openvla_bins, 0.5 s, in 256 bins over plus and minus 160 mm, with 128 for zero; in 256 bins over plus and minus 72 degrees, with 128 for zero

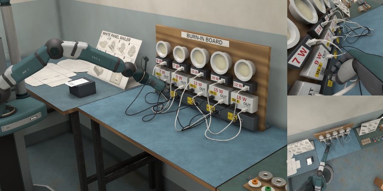R 126 -50 1950, 60 9 79, 59 61 -52, 4, tips 15 30 125, 17 54 123, 7 44 74. Base. Camera 802, -5 -92 -38

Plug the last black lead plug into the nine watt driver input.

128 128 129 128 128 128 18 128 128 128 127 132 129 128 128 128 128 128 128
